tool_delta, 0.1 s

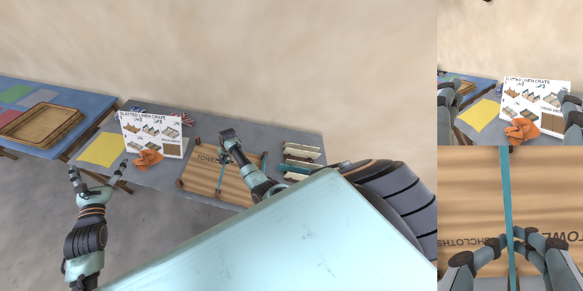R 38 771 419, -1 100 -4, -96 0 26, 1, tips 0 -9 145, 12 9 146, -12 9 146. L -420 469 237, -32 5 95, 94 17 31, 126, tips 0 75 145, 12 -74 147, -12 -74 147. Base. Head -25 55. Camera 903, 0 82 57, 100 0 0

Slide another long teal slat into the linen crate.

R499500499500500500499t500527484i500476487m500478488 L500500500500500500500 E501500
